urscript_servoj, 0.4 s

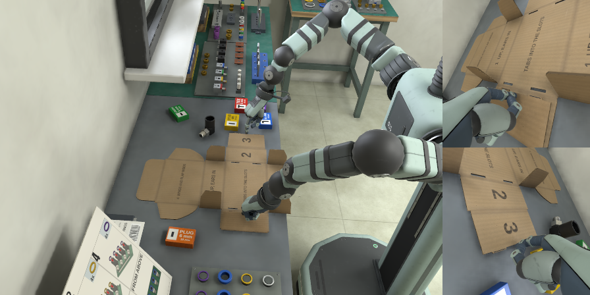R joints 123 48 35 104 36 -4 -64, 489 -277 27, -23 -12 -97, 86 44 -26, 0, tips 27 65 79, 21 90 103, 5 34 54, -8 32 50. L joints 125 26 27 108 21 0 -43, 493 167 23, -20 10 -98, -86 46 22, 0, tips 27 -65 79, 24 -94 102, 4 -34 54, -8 -32 50. Torso joints 654. Base. Camera 585 909 936, 2 -76 -66, -100 -6 3
servoj([2.1458, 0.8366, 0.6054, 1.8187, 0.6323, -0.0782, -1.1187]) # right
rq_move(255) # right
set_thumb([0.027, 0.065, 0.079]) # right
set_index([0.021, 0.090, 0.103]) # right
set_middle([0.005, 0.034, 0.054]) # right
set_ring([-0.008, 0.032, 0.050]) # right
servoj([2.1780, 0.4496, 0.4665, 1.8872, 0.3598, -0.0013, -0.7503]) # left
rq_move(255) # left
set_thumb([0.027, -0.065, 0.079]) # left
set_index([0.024, -0.094, 0.102]) # left
set_middle([0.004, -0.034, 0.054]) # left
set_ring([-0.008, -0.032, 0.050]) # left
set_torso([0.654])
set_base([0.000, 0.000, 0.0000])

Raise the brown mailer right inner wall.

servoj([2.2092, 0.8135, 0.6256, 1.8442, 0.6778, -0.1185, -1.0754]) # right
set_index([0.027, 0.095, 0.101]) # right
set_ring([-0.008, 0.032, 0.049]) # right
servoj([2.1565, 0.4257, 0.4652, 1.8605, 0.3758, -0.0284, -0.7433]) # left
set_index([0.024, -0.093, 0.100]) # left
set_ring([-0.008, -0.031, 0.050]) # left
